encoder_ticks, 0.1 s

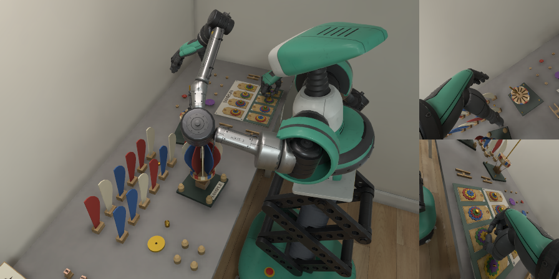R joints -27 30 57 131 86 -92 -51, 289 -401 34, 1 1 -100, 71 70 1, 0, tips 17 36 107, 19 54 108, 6 44 74, -10 40 66, -21 39 60. L joints 109 14 -56 97 60 -116 67, 499 -16 343, 0 0 -100, -100 0 0, 96, tips 15 12 123, 21 -106 124, 4 -106 125, -13 -107 122, -28 -104 102. Torso joints 172. Base. Camera 60 935 975, 27 -69 -68, -93 -37 0
1739,2393,2693,3534,3032,1003,1469,0,17,36,107,19,54,108,6,44,74,-10,40,66,-21,39,60,3285,2205,1408,3147,2732,733,2809,96,15,12,123,21,-106,124,4,-106,125,-13,-107,122,-28,-104,102,172,0,0,2048

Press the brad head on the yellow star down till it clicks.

1739,2403,2691,3534,3029,999,1480,0,17,39,107,19,51,108,6,44,74,-10,41,66,-21,39,60,3285,2205,1408,3147,2732,733,2809,96,15,12,123,21,-106,124,4,-106,125,-13,-107,122,-28,-104,102,172,0,0,2048
